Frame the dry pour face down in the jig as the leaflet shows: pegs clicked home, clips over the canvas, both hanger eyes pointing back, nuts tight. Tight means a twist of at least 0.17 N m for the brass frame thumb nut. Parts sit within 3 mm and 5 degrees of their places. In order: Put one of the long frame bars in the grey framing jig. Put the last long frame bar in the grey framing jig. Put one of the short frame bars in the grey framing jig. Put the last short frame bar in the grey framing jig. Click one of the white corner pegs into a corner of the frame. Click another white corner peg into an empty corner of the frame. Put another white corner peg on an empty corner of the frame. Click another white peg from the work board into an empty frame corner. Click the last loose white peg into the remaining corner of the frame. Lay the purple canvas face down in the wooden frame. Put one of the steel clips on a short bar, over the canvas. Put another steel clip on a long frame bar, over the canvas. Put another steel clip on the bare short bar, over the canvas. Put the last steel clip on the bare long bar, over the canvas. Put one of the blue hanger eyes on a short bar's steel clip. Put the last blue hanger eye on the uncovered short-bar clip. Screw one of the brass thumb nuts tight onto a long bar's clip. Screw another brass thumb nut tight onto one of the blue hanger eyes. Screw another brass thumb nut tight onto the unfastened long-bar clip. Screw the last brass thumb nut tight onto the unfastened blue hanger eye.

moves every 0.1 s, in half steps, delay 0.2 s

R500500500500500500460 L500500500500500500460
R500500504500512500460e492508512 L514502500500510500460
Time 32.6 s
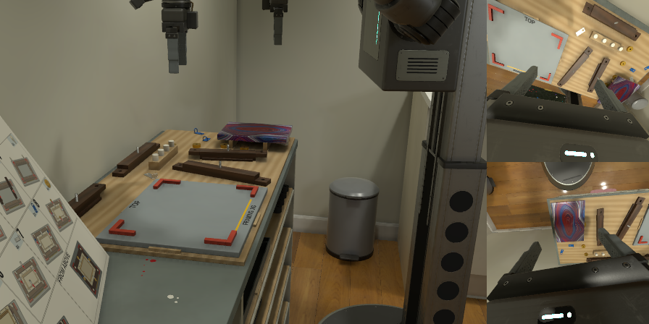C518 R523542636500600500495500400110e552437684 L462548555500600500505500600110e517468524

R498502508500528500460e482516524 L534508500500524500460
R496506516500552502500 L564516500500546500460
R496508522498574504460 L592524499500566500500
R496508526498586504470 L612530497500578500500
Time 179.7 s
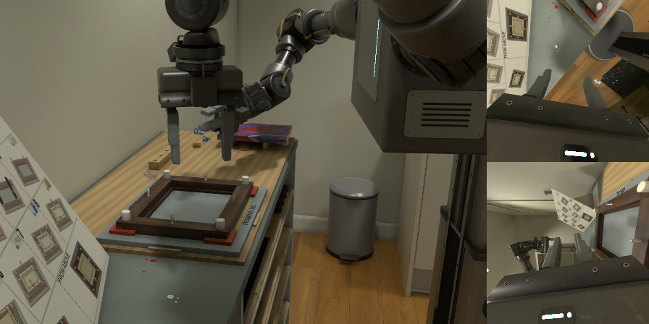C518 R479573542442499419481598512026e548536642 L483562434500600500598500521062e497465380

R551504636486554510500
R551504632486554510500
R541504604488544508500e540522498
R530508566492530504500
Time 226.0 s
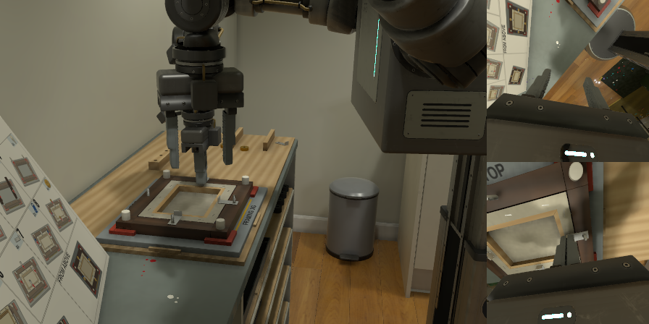C518 R476606528504600499521500598001e483507581 L483562430500600500598500522064e497469375

hold
hold
R500488500
R502474502500502500500
R510464516500510502500
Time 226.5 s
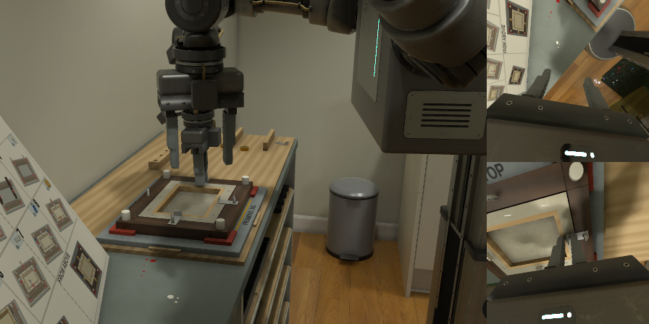C518 R476606528503600499521500598013e482507581 L483562430500600500598500522064e497469375

R520466536500520502500
R539482570500540502500e533484576
R555498600498558502500e551498604
R563508616498568502500e565508618
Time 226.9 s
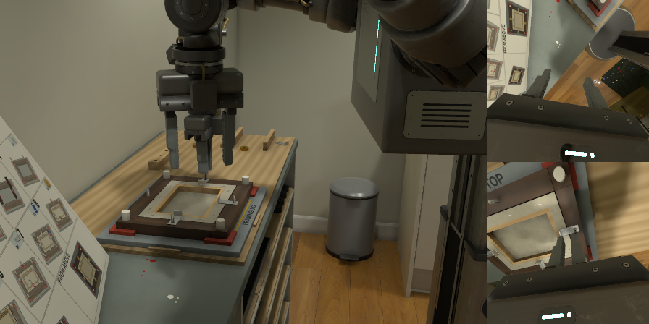C518 R479600532502600499531501595013e485503585 L483562430500600500598500522064e497469375

R563508618498570502500e579512623
R565508618498570500500e593514619
R565508614496570500500e611518619
R567508616496570500500e629520615
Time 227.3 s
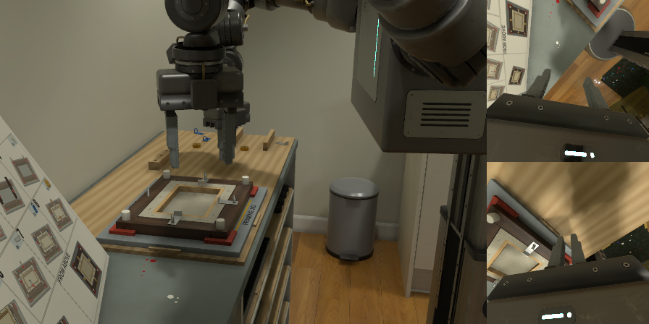C518 R493601559499600496575503566013e502505615 L483562431500600500598500522064e497470375

R565510616496568502500e643520605
R565510616496570500500e659524595
R563508614494568500500
R563508614494568500500
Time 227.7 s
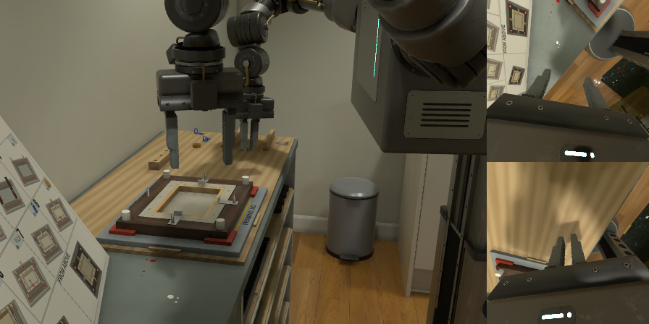C518 R506603583496600494598505521013e532509638 L483562430500600500598500522064e497469375

R567510618494570498500
R565510614494570498500
R565510614494568498500
R561508612494566498500e638530489
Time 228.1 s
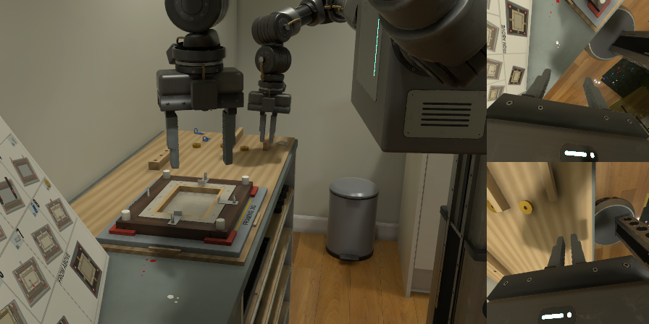C518 R517605604493599492597504478013e561516646 L483562430500600500598500522064e497469375

R557508606494562498500e608508485
R543504582496548498500e574492487
R528502552498530498500e538488492
R512500526498516500500
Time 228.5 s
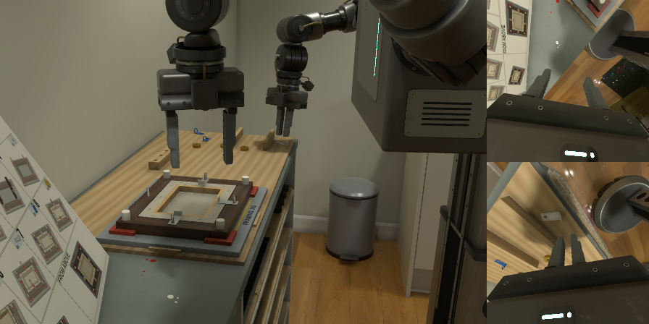C518 R529607627491599490577501437013e590522645 L483562430500600500598500522064e497469375

hold
hold
hold
hold
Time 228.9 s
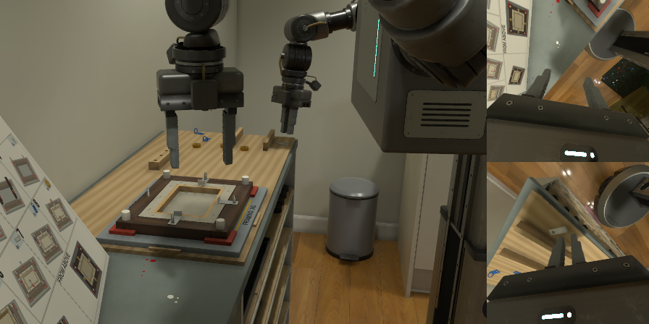C518 R532607631490599490571500429013e596521644 L483562430500600500598500522064e497469375

R500516500
R498532502
R498540502
R500536502
R500520500
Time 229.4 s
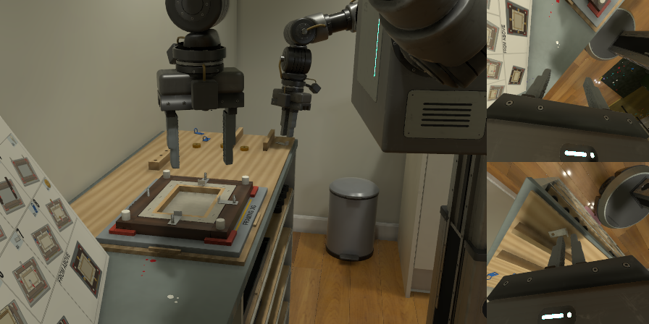C518 R532610632490599490571500429013e595521644 L483562430500600500598500522064e497469375

hold
hold
R500500500502500500487
hold
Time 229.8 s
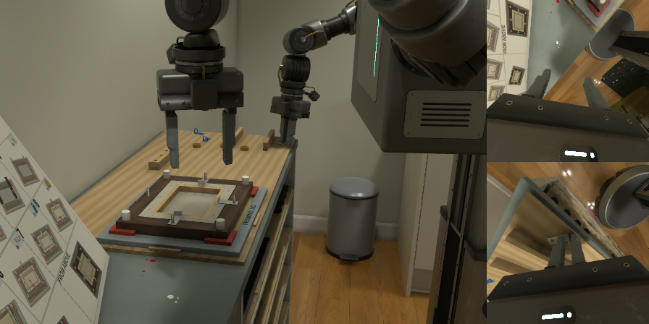C518 R531615632490599490571500429013e593520645 L483562430500600500598500522064e497469375

hold
hold
hold
hold
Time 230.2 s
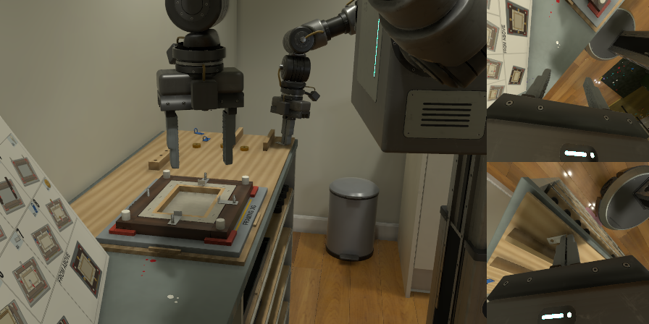C518 R531615632490599491571500429001e593520645 L483562430500600500598500522064e497469375

R500480498
R498458494
R488442480500498500500
R474440460500494500500
R456456432500490498500
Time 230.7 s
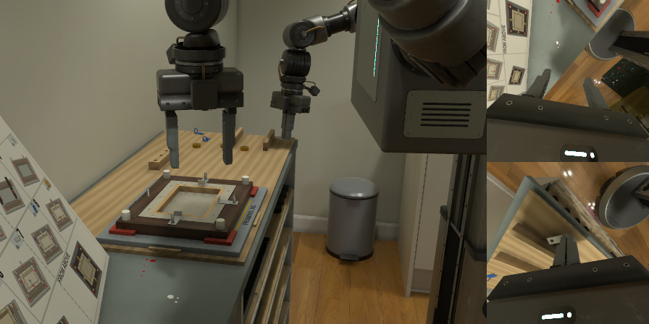C518 R531609631490599490571500429001e594520645 L483562431500600500598500522064e497469375

R443474410500488498500
R433488396500486498500
R427494385498484500500
R429496383498484500500
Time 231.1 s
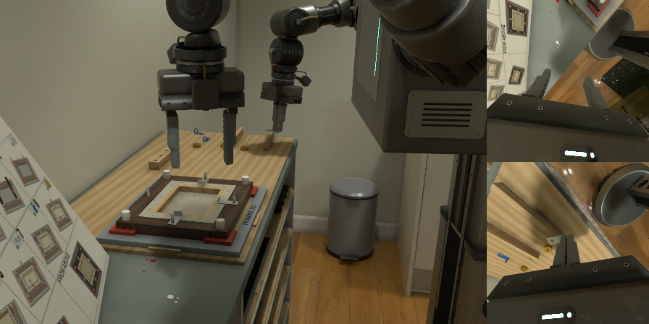C518 R522601616491599490575500434001e584519647 L483562430500600500598500522064e497469375

R429494381500484500500
R429494385500484500500e338494469
R427496383500484500500e338488451
R427496383498484500500e346486439
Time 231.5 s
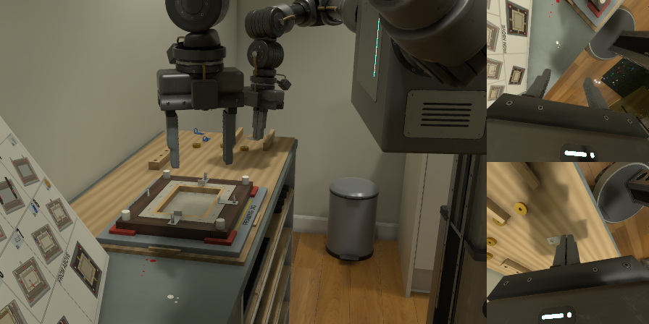C518 R507600592492599489582500443001e554518645 L483562430500600500598500522064e497469375

R429494383498484500500e357486427
R429494383500484500500e363488415
R429494385500484500500e377488407
R429496383498484500500e389474397
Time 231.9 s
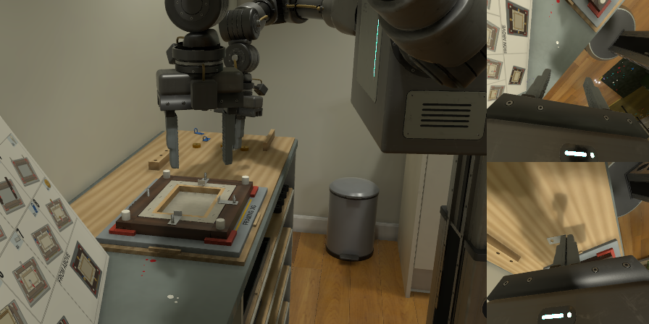C518 R493599568494599488588500453001e522516633 L483562430500600500598500522064e497469375

R429494385498484502500e403472391
R429494387500484502500
R429494387500486502500
R429496385500486500500
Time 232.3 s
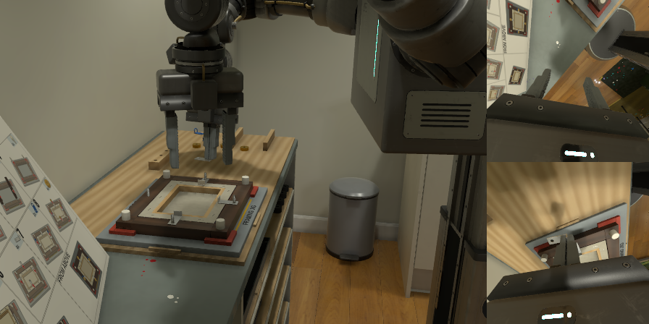C518 R478599544495599488593500464001e498511611 L483562430500600500598500522064e497469375

R431496388498484500500
R437496398498486502500
R445496412500488502500e469492410
R460496438500492502500
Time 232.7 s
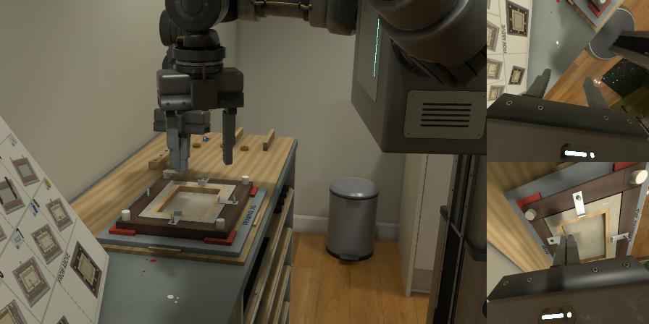C518 R463598518497599487597499475001e483511583 L483562430500600500598500522064e497469375

R476496462500494502500
R488498484
hold
R500500502
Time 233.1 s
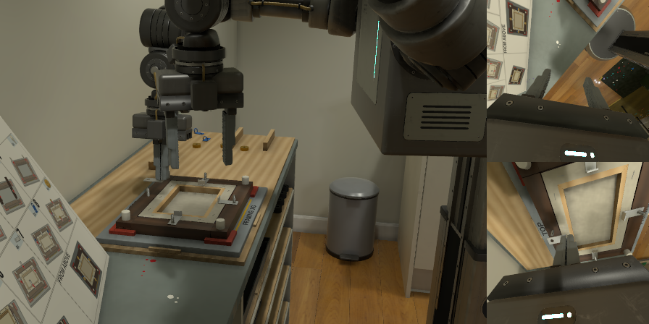C518 R457597509497599487598500479001e480510573 L483562430500600500598500522064e498470375

hold
hold
hold
hold
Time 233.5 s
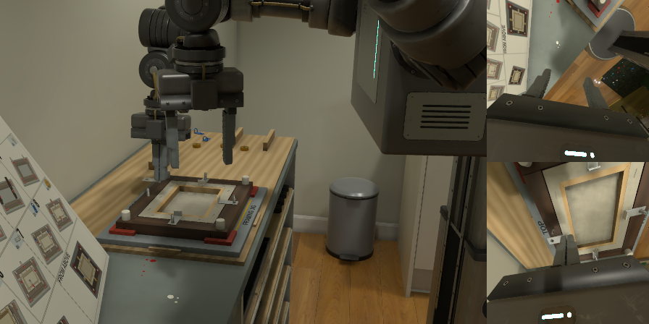C518 R457597509497599487598500479001e480510572 L483562430500600500598500522064e497470375

hold
R500506502498500500500
R500514504
R502522504
R502524504
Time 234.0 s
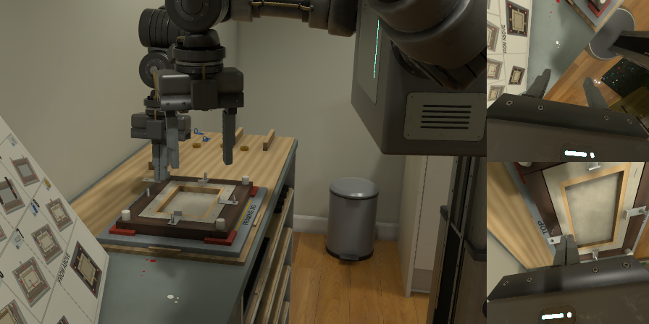C518 R457598509497599486598500479001e480511573 L483562430500600500598500522064e497470375

R500520502
R500516500
hold
hold
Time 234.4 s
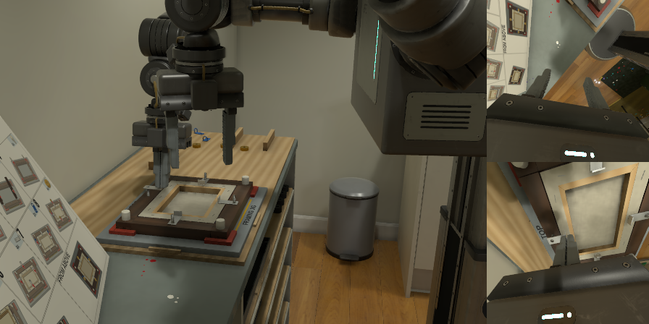C518 R457602510497599486598500479001e480514573 L483562430500600500598500522064e497470375

R500500500
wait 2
R500504500
R500508500
R500512500
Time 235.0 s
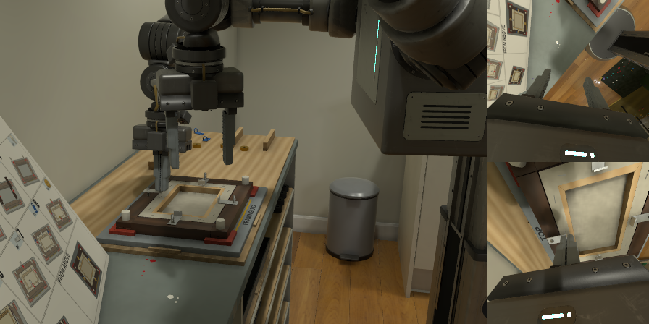C518 R457603510497599486598500479001e480515573 L483562430500600500598500522064e497470375

R500514500500500500512
R502510500
hold
hold
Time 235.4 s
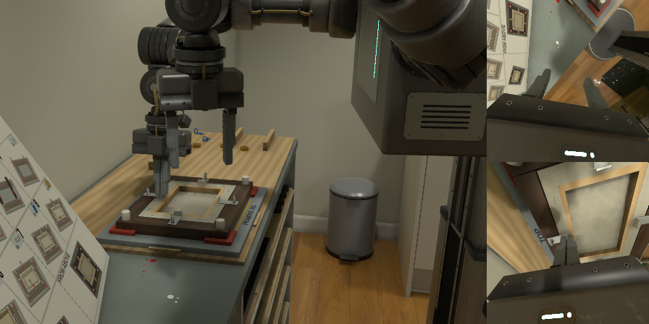C518 R457606509497599486598500479005e480517572 L483562430500600500598500522064e497470375

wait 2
R500488508500498500500
R502476520502494500500
R506468544504486500500
R509470570506478502500
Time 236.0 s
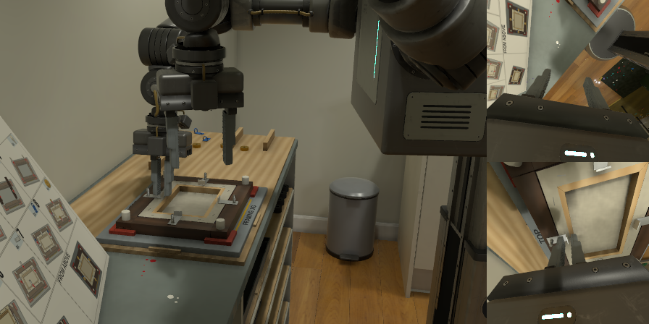C518 R457605510497599486598500480013e480516573 L483562430500600500598500522064e497470375

R511482600508468502500e524466568
R515496618508462502500
R517506626510458500500
R517508628510458500500
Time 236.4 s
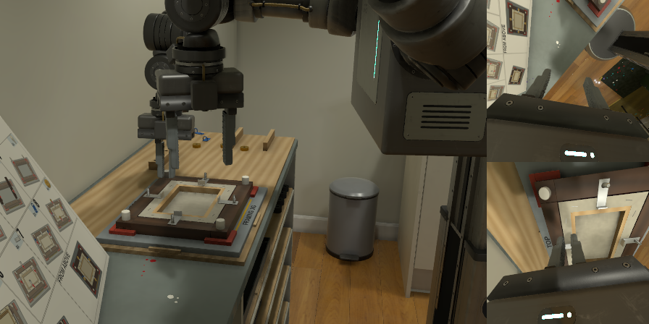C518 R458600523498599490600502495013e483510583 L483562430500600500598500522064e497470375

R515508630510458498500
R517508628510458498500e545486572
R515508630510458498500e546484564
R515506628510458498500e548490562
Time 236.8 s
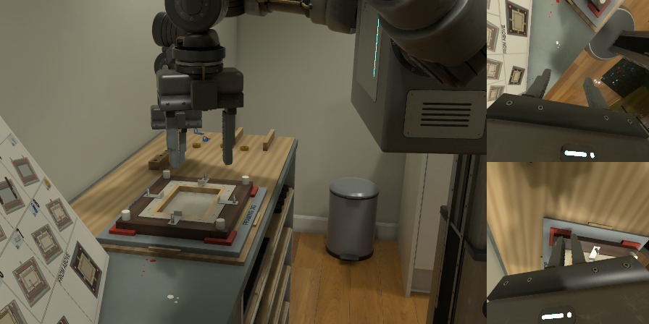C518 R462602553500600496596501528013e493507604 L483562430500600500598500522064e497469375

R515508630510458498500e550492560
R517508632510458496500e548490552
R517508630510458494500
R515506628510458494500
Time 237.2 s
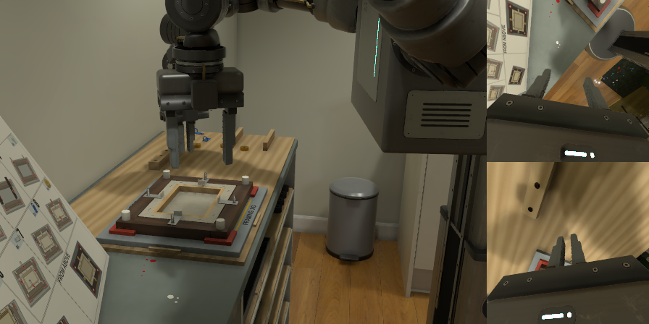C518 R464603576501600502585498552013e501505613 L483562430500600500598500522064e497469375

R515508630510458494500
R515508630508458494500e548510542
R517508630508456494500e546512538
R517508628508458492500e538512530
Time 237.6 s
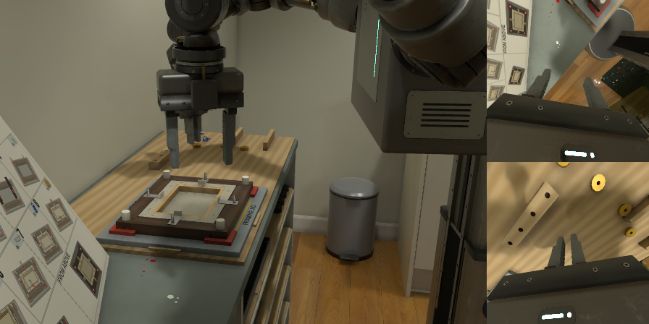C518 R467605603504599509566491574013e510505623 L483562430500600500598500522064e497469375

R515506624508460492500e534516526
R513506612508462492500e526518520
R509504584506472494500e516512512
R508502554504482496500e508506506
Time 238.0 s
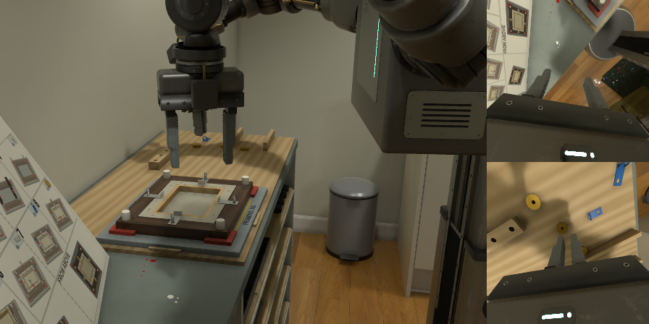C518 R470606630505599515541484590013e518508629 L483562430500600500598500522064e497469375

R502500524504490498500e500500500
R500500508
hold
hold
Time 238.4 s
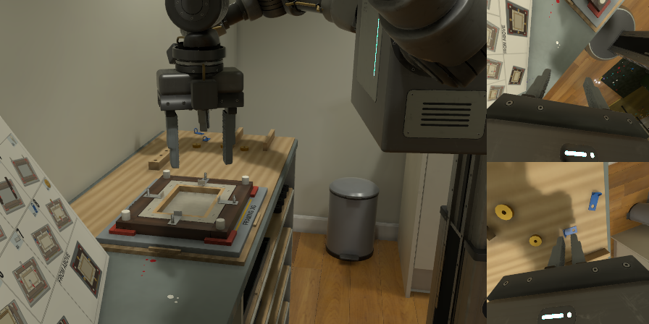C518 R471607643506598520526480594013e520509631 L483562430500600500598500522064e497469375

hold
R500516498500502500500
R502532496e502530504
R502540496e500534504
